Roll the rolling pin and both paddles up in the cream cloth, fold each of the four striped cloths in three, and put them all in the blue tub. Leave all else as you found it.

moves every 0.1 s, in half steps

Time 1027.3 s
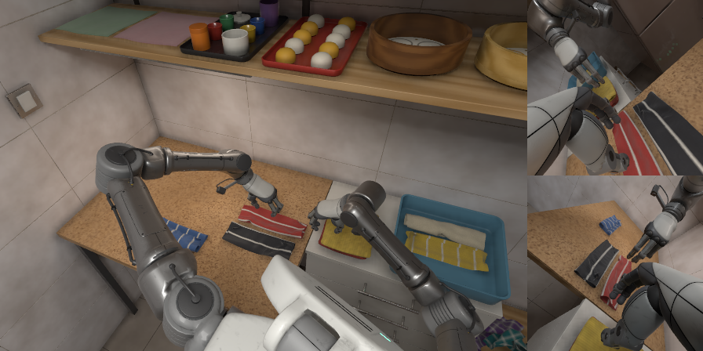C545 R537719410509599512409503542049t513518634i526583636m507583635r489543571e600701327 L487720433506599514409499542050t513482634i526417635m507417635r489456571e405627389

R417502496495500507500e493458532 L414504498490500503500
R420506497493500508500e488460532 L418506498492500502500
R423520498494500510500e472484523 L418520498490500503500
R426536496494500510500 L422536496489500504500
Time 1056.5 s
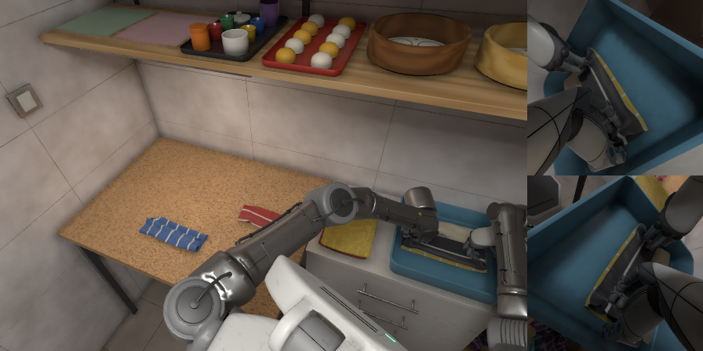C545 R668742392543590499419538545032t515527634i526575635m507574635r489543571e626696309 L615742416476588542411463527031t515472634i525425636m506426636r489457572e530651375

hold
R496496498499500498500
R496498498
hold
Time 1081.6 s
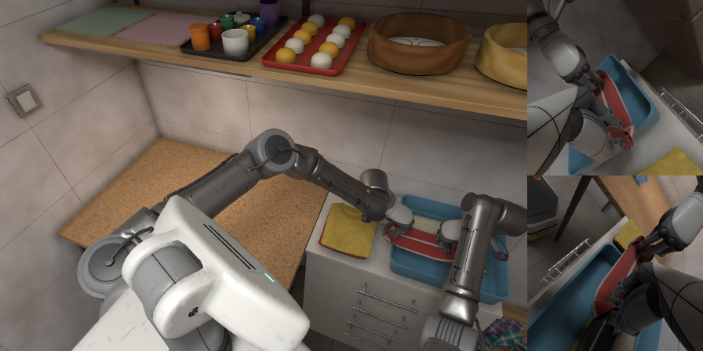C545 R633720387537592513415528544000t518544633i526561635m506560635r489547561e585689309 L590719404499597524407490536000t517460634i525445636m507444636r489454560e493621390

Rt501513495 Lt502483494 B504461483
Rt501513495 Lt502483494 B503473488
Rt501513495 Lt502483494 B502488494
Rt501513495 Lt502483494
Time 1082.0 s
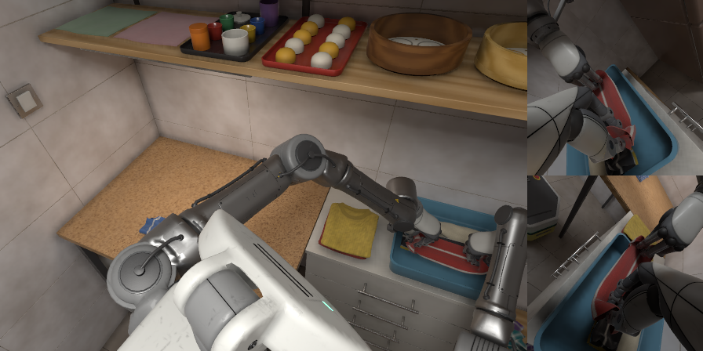C545 R648720376537592512416528547000t518544633i526561635m506560635r489547561e597689299 L606719395499597524409490539000t517460634i525445636m507444636r489454560e508620384

Rt501513495 Lt502483494
Rt501513495 Lt502483494
R503500494t501513495 Lt502483494
Rt501513495 Lt502483494
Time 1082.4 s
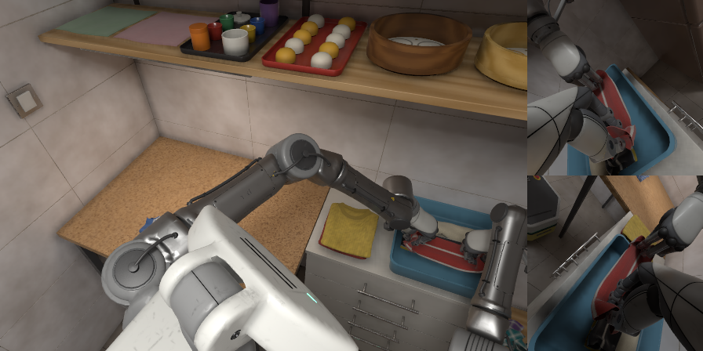C545 R647719376538592512416528547000t518544633i526561635m506560635r489547561e597689300 L605719395500597524409490539000t517460634i525445636m507444636r489454560e508621384

Rt501513495 Lt502483494
Rt501513495 Lt502483494
Rt501513495 Lt502483494
Rt501513495 Lt502483494
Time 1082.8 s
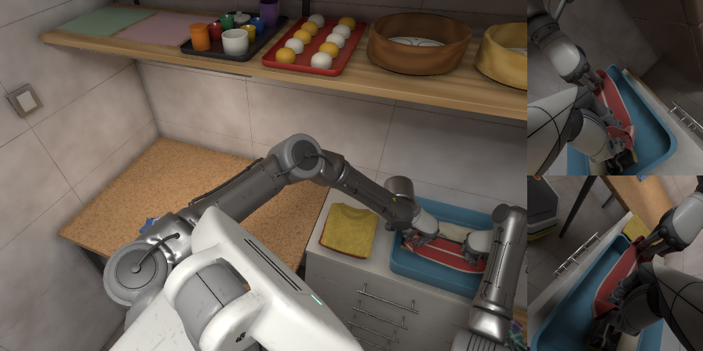C545 R647719376538592512417528547000t518544633i526561635m506560635r489547561e597689299 L605719395500597524409490539000t517460634i525445636m507444636r489454560e508621384

Rt501513495 Lt502483494
Rt501513495 Lt502483494
Rt501513495 L498500497t502483494
R499500498t501513495 L498502497t502483494
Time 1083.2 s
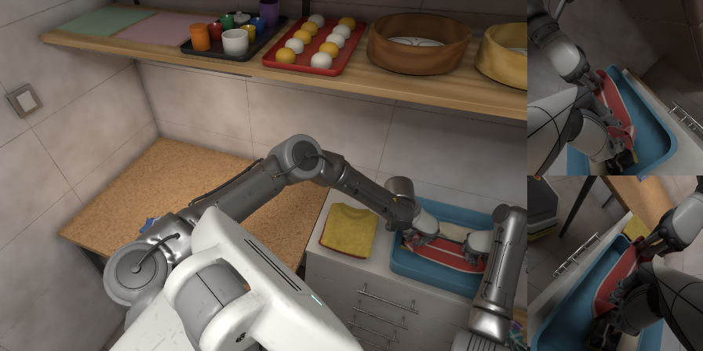C545 R648719376538592512416528547000t518544633i526561635m506560635r489547561e597689299 L606719395500597524409490539000t517460634i525445636m507444636r489454560e509621384

R502504496500500500500t501513495 L500506496t502483494
R506510494499500503500t501513495 L503510494499500498500t502483494
R509512492t501513495 L508512493t502483494
R510512494500498504500t501513495 L508514493t502483494
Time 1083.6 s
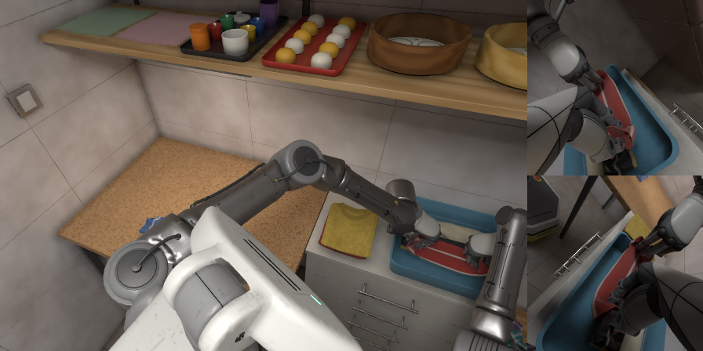C545 R649722375536593511416527547000t518544633i526561635m506560635r489547561e598688299 L607722394500597523409491540000t517460634i525445636m507444636r489454560e509624383

R509512495t501513495 L508514493t502483494
R508512493t501513495 L507514492501500497500t502483494
R508512493501500502500t501513495 L506510494t502483494
R504508495t501513495 L503508494t502483494
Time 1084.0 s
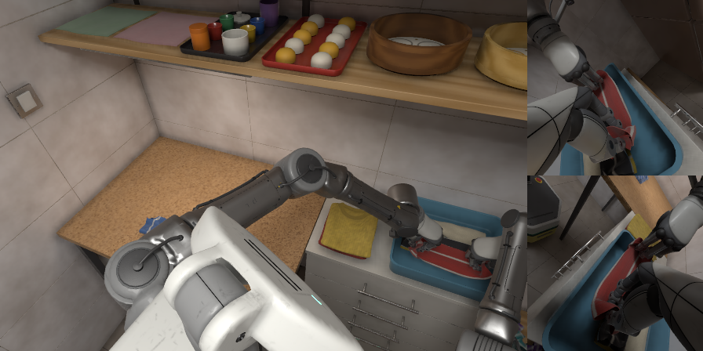C545 R652725374534593512415525546000t518544633i526561635m506560635r489547561e599688299 L610725394501597523409492540000t517460634i525445636m507444636r489454560e511629381

R502502496501500502500t501513495 L502504495t502483494
Rt501513495 Lt502483494
Rt501513495 Lt502483494
Rt501513495 Lt502483494
Rt501513495 Lt502483494
Rt501513495 Lt502483494
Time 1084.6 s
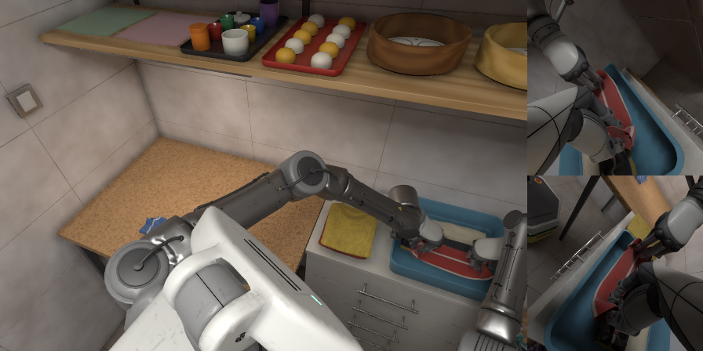C545 R652726374533593512415524547000t518544633i526561635m506560635r489547561e600687299 L610726393501597523409492540000t517460634i525445636m507444636r489454560e511630381

Rt501513495 Lt502483494
R496498500t501513495 L492496498t502483494
Rt501513495 Lt502483494
Rt501513495 L492496498t502483494
Rt501513495 Lt502483494
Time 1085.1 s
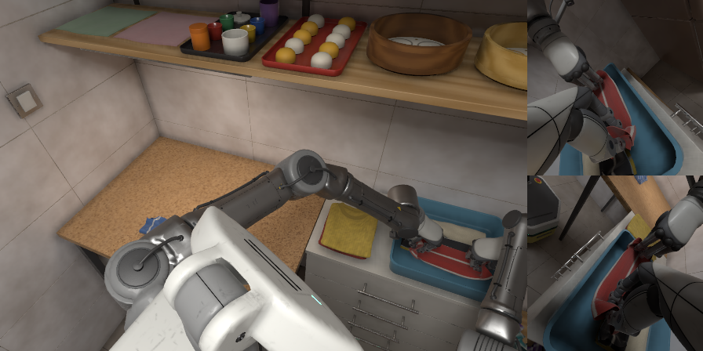C545 R652726374533594512415524547000t518544633i526561635m506560635r489547561e599687299 L610726393501597523409492540000t517460634i525445636m507444636r489454560e511630381

Rt501513495 Lt502483494
Rt501513495 Lt502483494
R496504498t501513495e502498508 L495504498t502483494e501520497
R496518498t501513495e502512508 L495518498t502483494e501534497
R497534499t501513495e502526508 L495536496t502483494e501550497
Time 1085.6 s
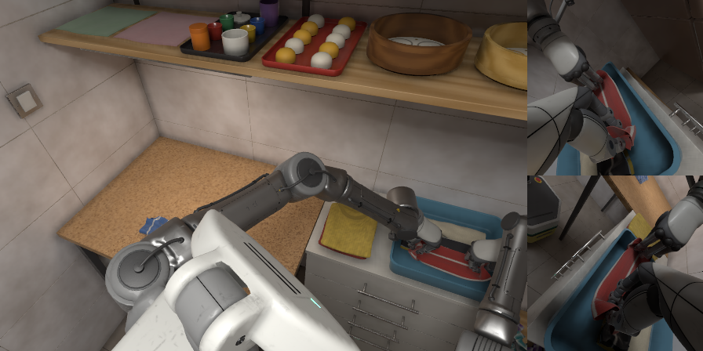C545 R652729374533594512415524547000t518544633i526561635m506560635r489547561e599689299 L610729393501597523409492540000t517460634i525445636m507444636r489454560e511632381

R497548499t501513495e503534505 L496548498t502483494e501562497
R497544499t501513495e503534505 L496544498t502483494e501558497
R496538498t501513495e503532505 L495536498t502483494e501550497
R496530498t501513495e504530507 L495532498t502483494e502546499
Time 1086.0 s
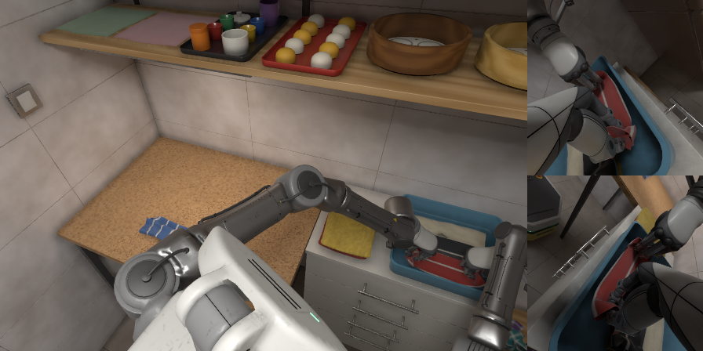C545 R652738374533594512415524547000t518544633i526561635m506560635r489547561e599697299 L610738393501597523409492540000t517460634i525445636m507444636r489454560e511641381

R496532498t501513495e504530507 L495532498t502483494e500548500
R497534499t501513495e504530507 L495534498t502483494e499550498
R497532499t501513495e505530509 L495532498t502483494e500546500
R497518499t501513495e505526509 L495520498t502483494e500534500
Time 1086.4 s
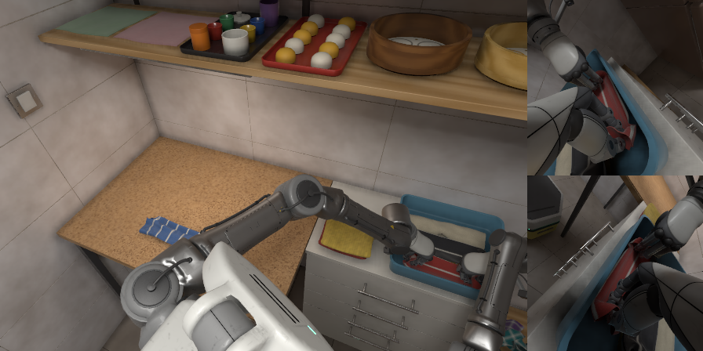C545 R652745374533594512415524547000t518544633i526561635m506560635r489547561e599705299 L610745393501597523409492540000t517460634i525445636m507444636r489454560e511649381

R497504499t501513495e505512509 Lt502483494e500520500
R497496499500500500500t501513495 Lt502483494
Rt501513495 Lt502483494
Rt501513495 Lt502483494
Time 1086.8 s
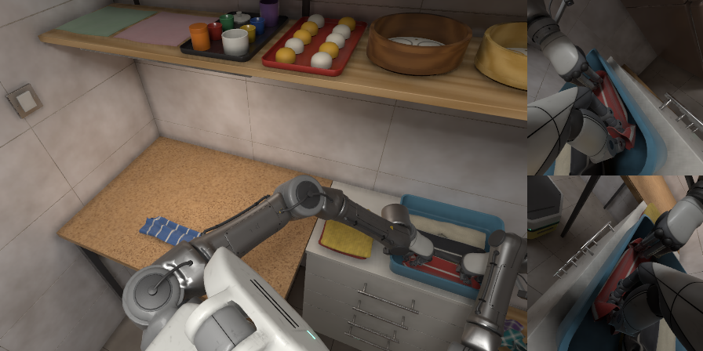C545 R652745374533594512415524546000t518544633i526561635m506560635r489547561e599707299 L610745393501597523409492540000t517460634i525445636m507444636r489454560e511649381

Rt501513495 Lt502483494
R499498498t500510496i498494498m500495497 Lt501486495i498507497m499507496r500500501
R501496497t499500499i499502499m501503499r500498504 L495496498501500502500t500496498i500497499m500497498r500501505
R502496496t498487501i500510500m501511500r500497507 L493496499502500503500t498508500i501485501m500486500r500503507
R502496496497500499500t497483502i500512501m501513501r500499506 L493496499503500505500t498513501i501482501m500483500r500503508
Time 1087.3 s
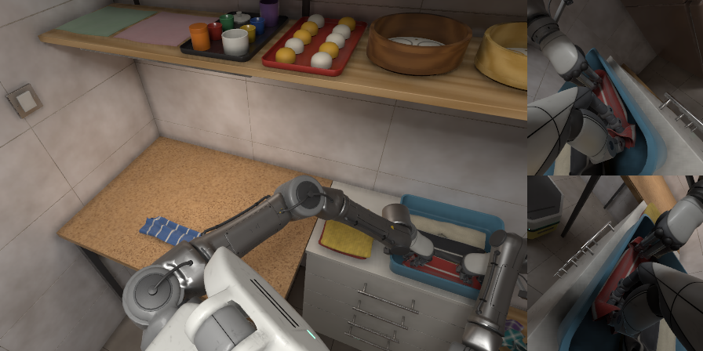C545 R652745374533594512415524546006t517542633i525564635m507564634r489544564e600707299 L609745394500597524409491539005t517460633i525440635m507439635r489455564e511649381

R501496497t497484502i500511501m500511501r500499506 L493496499503498505500t498514501i500484500m500486501r500501507
R501494497t499493500i500505500r500499505 L493494499502498503500t499507500i500493499m500494500
R501496497t500498500 L493494499502498503500
R502496496 L493494499503500505500
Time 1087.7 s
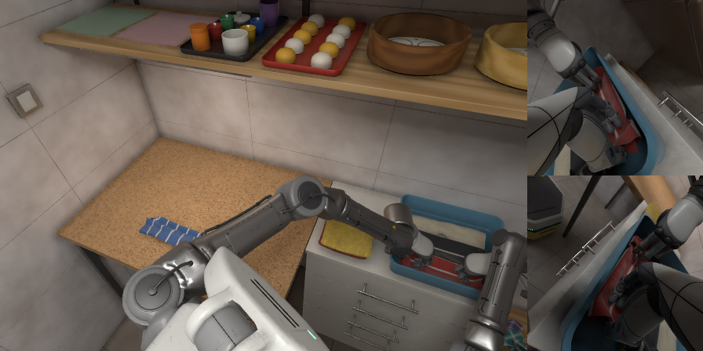C545 R653745373533594511415525546031t515527634i526574635m507575635r489543571e600706299 L609745394497597525409487539031t515473634i526425635m507426635r489456571e512649380

R502496496 L495496498503500505500
R502494496498500501500m500499500 L495496498502498503500
R501494497 L493496499502498503500
R501494497 L493494499503500505500
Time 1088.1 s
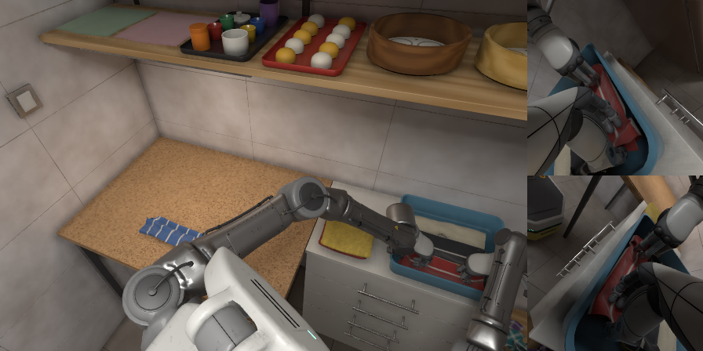C545 R655745373533594510415524546031t515527634i526574635m507574635r489543571e601704300 L608745394493596527409483537031t515473634i526425635m507426635r489456571e513648379

R499496498
hold
R497498499499500498500
hold
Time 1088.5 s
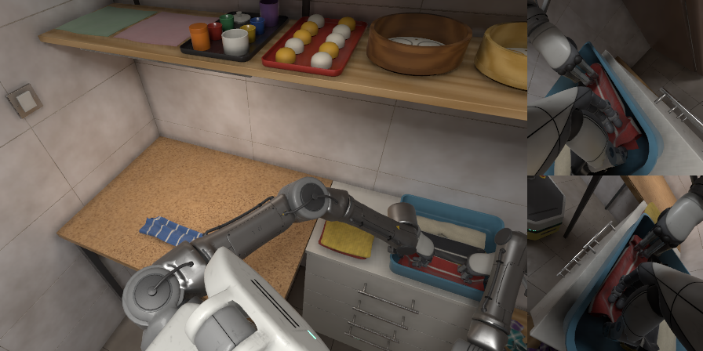C545 R655744373533594510415525546031t515527634i526574635m507574635r489543571e601704300 L608744394491596528409481538031t515473634i526425635m507426635r489456571e513648379

hold
hold
L495496498501498502500
R499496498 L495496498502498503500
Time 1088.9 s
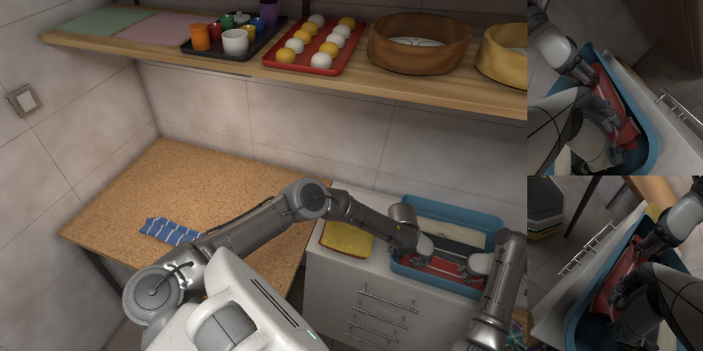C545 R655745373533594510415525546031t515527634i526574635m507574635r489543571e601704300 L607744395490596528409480537031t515473634i526425635m507426635r489456571e514648378

R499496498496500498500 L495496498503498505500
R501496497495502496500 L493496499506498506500
R502496499495502496500 L491496500507498508500
R503494498496502493500 L491496500508498509500
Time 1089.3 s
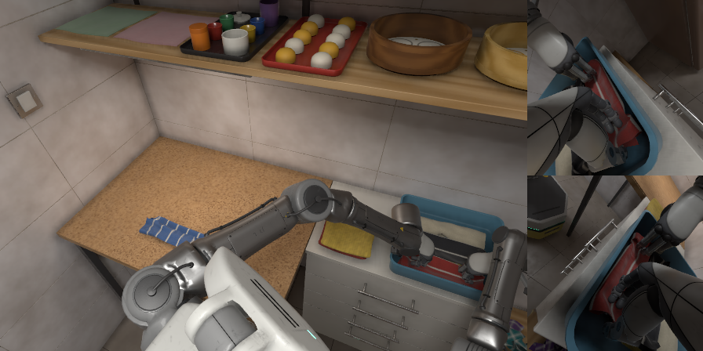C545 R656744373535593507416529546031t515527634i526574635m507574635r489543571e602704300 L607744395485594531410474535031t515473634i526425635m507426635r489456571e515648376

R502494496496502493500 L491496500506496510500
R502494496496502493500 L491496500506496510500
R504494495496502493500 L491494500508496509500
R504492495497502490500 L490494499508498509500
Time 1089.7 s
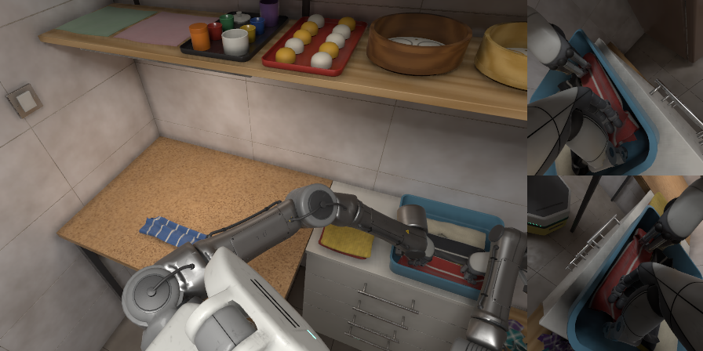C545 R658743372540591504418534546031t515527634i526574635m507574635r489543571e602703300 L605744396478591535411466531031t515473634i526425635m507426635r489456571e518648373

R504494495497502490500 L490492499505498509500
R502494496498502492500 L493494499504498507500
Le506520490
R497496499499500498500
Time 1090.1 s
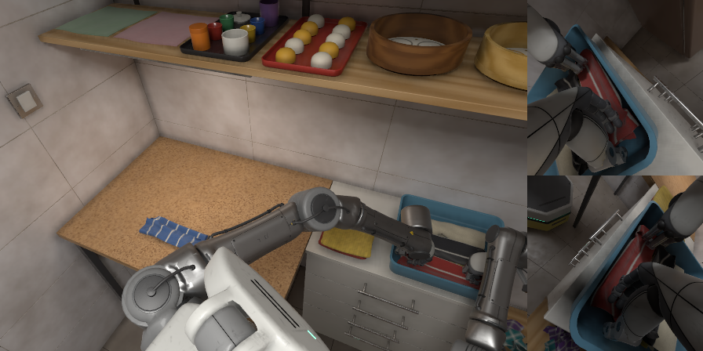C545 R659743371544590502420538547031t515527634i526574635m507574635r489543571e602704299 L605743396473589537412462529031t515473634i526425635m507426635r489456571e519649371

L495496498
hold
hold
R496494498 L496494498501500502500
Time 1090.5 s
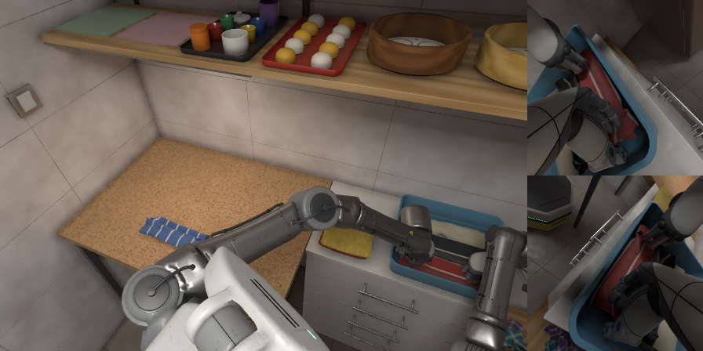C545 R659743371544590502420539546031t515527634i526574635m507574635r489543571e602704300 L605743396473589537412462529031t515473634i526425635m507426635r489456571e519649371

R496482498e501480506 L496482498e503502494
R497466499e501462506 L495466498e501482497
R497448499e504448507 L493448499e500464500
R496442498e504446507 L494444497e500460500
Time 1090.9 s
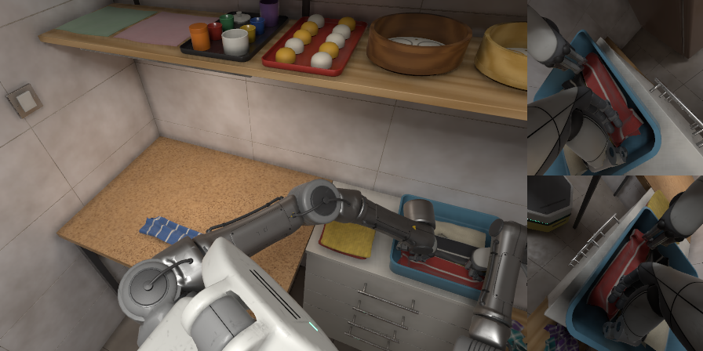C545 R659737371544590502420539546031t515527634i526574635m507574635r489543571e602699300 L605737396473589537413461529031t515473634i526425635m507426635r489456571e519643372

R496446498e503448505 L495446496e501464497
R497452499e503448505 L496452498e502468496
R497456499e501450506 L497456499e503470494
R497456499e501450506 L496456500e503470494
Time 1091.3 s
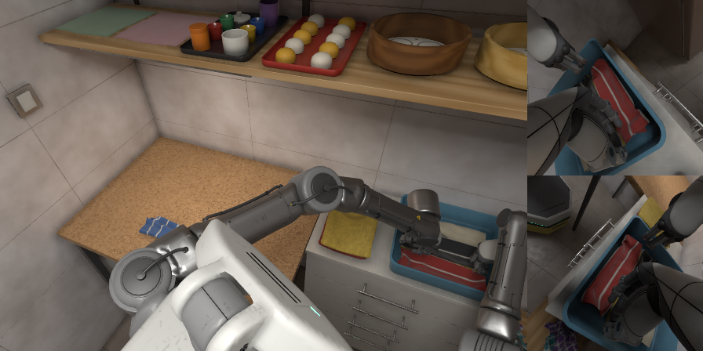C545 R659726371544590502420539546031t515527634i526574635m507574635r489543571e602689300 L605726396473589537413461529031t515473634i526425635m507426635r489456571e519634372

R496458498e500452504 L495458498e503470494
R496466498e500452504 L494464497e503478494
R496480500e500466504 L495480496e505494493
Re501484506
